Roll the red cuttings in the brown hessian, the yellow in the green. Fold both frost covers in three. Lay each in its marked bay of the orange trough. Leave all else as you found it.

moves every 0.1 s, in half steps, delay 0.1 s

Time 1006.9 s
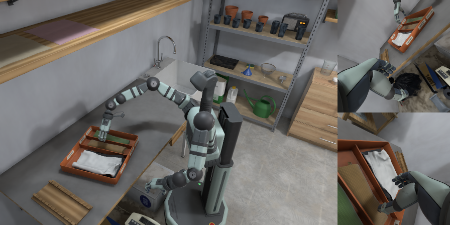C539 R410768519481598502486500401068t512499604i518580605m504580605r489580602e483699571 L495755414490599503594510467060t512497604i518425605m503424605r489424602e546665442

hold
R518496510500506500500t500499500r500501500e507492518
R536494523500512497500t500498500i500501500m500502500r500502500
R552488536499518496500i500502500
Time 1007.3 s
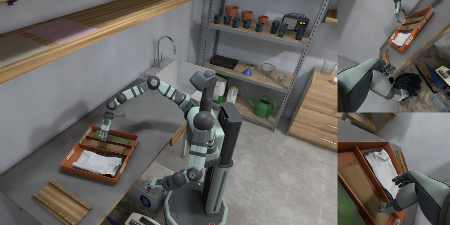C539 R412767520481598503483500401068t512499604i518580605m504580605r489580602e484698572 L495755414490599504594510467060t512497604i518425605m503424605r489424602e546665442

R564488543496522496500
R571488548496526496500t500498500i500502500m500502500r500502500
R573488549496526493500
R573488549496526493500t500498500i500502500m500502500r500503500
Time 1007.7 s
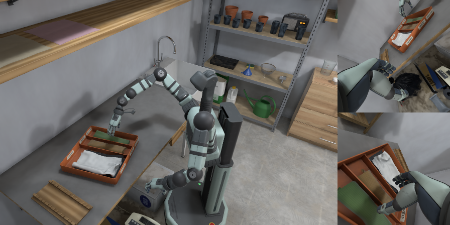C539 R428765531486599503464498407074t512496604i518583605m504582605r489583602e497688588 L495755414490599503594510467060t512497604i518425605m503424605r489424602e546665442

R574488551497526494500r500502500
R574488551497528494500t500498500i500502500m500502500r500502500
R574488551496528493500
R574486551497526491500t500498500i500502500m500503500r500502500
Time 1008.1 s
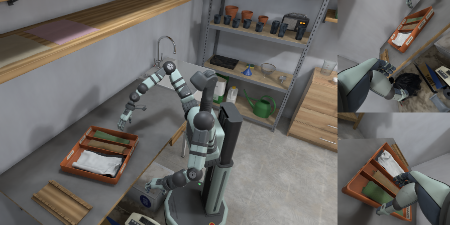C539 R442762540490599503448497415078t512494604i518585605m503584605r489585602e508684597 L495755414490599503594510467060t512497604i518425605m503424605r489424602e546665442

R573488549499526493500i500501500m500502500e570508558
R564490541497522494500t500498500i500502500m500503500r500503500e547558586
R553490535497518494500e520598595
R546492536499518496500m500501500e510604579
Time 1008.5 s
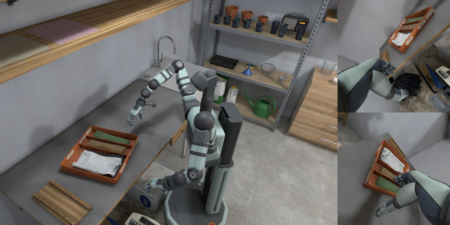C539 R458760551496600502432498427081t512491604i518586605m503587605r489588603e523695617 L495755414490599504594511467060t512497604i518425605m503424605r489424602e546665442

R552492539499520496500t500499500i500502499m500502500r500502500e510604562
R562488541497522494500m500501500r500501500e515600550
R557488539499522493500t500498500i500503499m500502500r500502500e514578534
R545492532500516494500
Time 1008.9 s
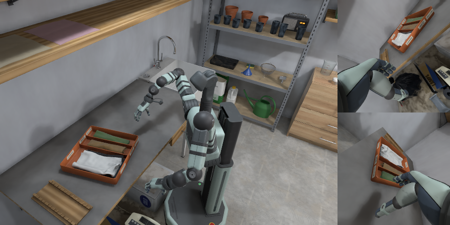C539 R468758558498600500423498437081t512491604i518585606m503589605r489589602e526712627 L495755415490599503594510467060t512497604i518425605m503424605r489424602e546665442

R528496517500510497500i500504499
hold
hold
hold
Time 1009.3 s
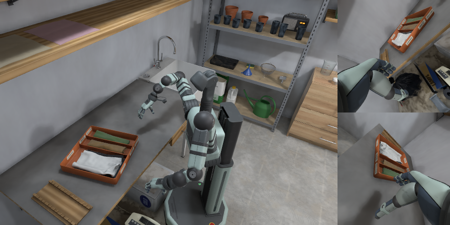C539 R472757562500600500419499442081t512489603i518589604m503590605r489591602e528720630 L495755415490599503594510467060t512497604i518425605m503424605r489424602e546665442

hold
hold
hold
hold
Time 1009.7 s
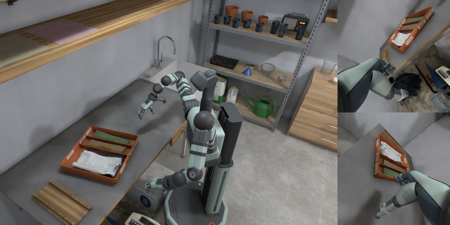C539 R472757562500600500419500442081t512489603i518589604m503590605r489591602e527720630 L495755414490599503594510467060t512497604i518425605m503424605r489424602e546665442

hold
hold
hold
hold
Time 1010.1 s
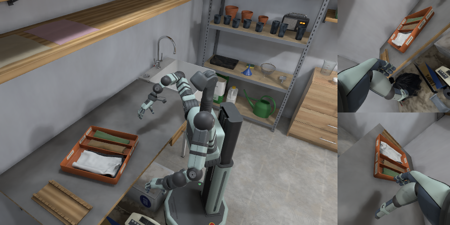C539 R472757562500600500419500442081t512489603i518589604m503590605r489591602e527720630 L495755414490599503594510467060t512497604i518425605m503424605r489424602e546665442

done
